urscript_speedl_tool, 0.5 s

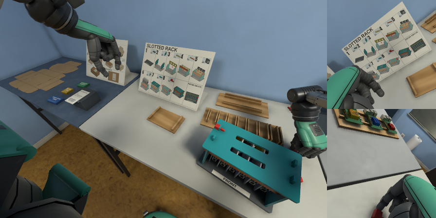R 485 474 235, -1 100 0, 22 0 -98, 6, tips 15 31 124, 16 60 126, 6 44 74, -10 40 66, -21 39 60. L -170 165 360, 0 100 -2, -47 -1 -89, 19, tips 15 -23 124, 15 -71 125, 7 -43 74, -10 -40 66, -21 -39 60. Base. Head 28 37. Camera 1291, -4 69 72, 100 6 0

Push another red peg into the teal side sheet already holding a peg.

speedl(in_tool([0.000, 0.000, 0.000, 0.00, 0.00, 0.00]), a=5) # right
rq_move(255) # right
set_thumb([0.004, 0.030, -0.011]) # right
set_index([0.006, -0.030, -0.012]) # right
set_middle([0.000, 0.000, -0.006]) # right
set_ring([0.000, 0.000, -0.005]) # right
set_little([0.000, 0.001, -0.005]) # right
speedl(in_tool([0.000, 0.000, 0.000, 0.00, 0.00, 0.00]), a=5) # left
rq_move(204) # left
set_thumb([0.000, 0.000, 0.000]) # left
set_index([0.000, 0.000, 0.000]) # left
set_middle([0.000, 0.000, 0.000]) # left
set_ring([0.000, 0.000, 0.000]) # left
set_little([0.000, 0.000, 0.000]) # left
set_base([0.000, 0.000, 0.000])
set_head([0.00, 0.00])
